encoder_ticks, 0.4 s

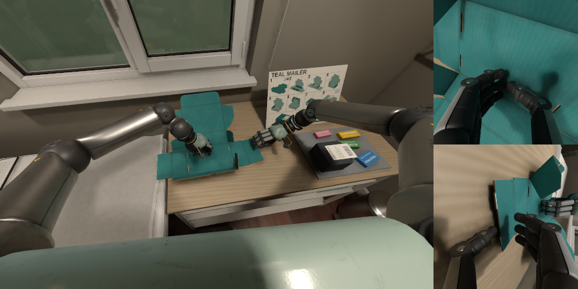R joints 80 50 -115 70 -37 51 26, 548 -256 32, -8 75 -66, -7 65 75, 30, tips 0 -24 145, 23 23 147, 0 23 147, -23 24 147. L joints 61 28 -76 92 -67 -20 72, 536 16 24, 13 -35 -93, -32 87 -37, 4, tips 0 11 144, 23 -10 147, 0 -11 147, -23 -10 147. Torso joints 734. Base. Head -5 55. Camera 124 -7 670, 57 -5 -82, -9 -100 0
2953,2621,739,2845,1625,2623,2341,30,0,-24,145,23,23,147,0,23,147,-23,24,147,2743,2363,1178,3090,1287,1817,2869,4,0,11,144,23,-10,147,0,-11,147,-23,-10,147,734,0,0,2048,1991,2675

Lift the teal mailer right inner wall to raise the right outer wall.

2959,2633,767,2896,1616,2593,2369,31,0,-25,145,23,24,147,0,24,147,-23,25,147,2734,2360,1173,3082,1300,1816,2860,15,0,22,149,23,-10,147,0,-11,147,-23,-10,147,733,0,0,2048,1992,2674
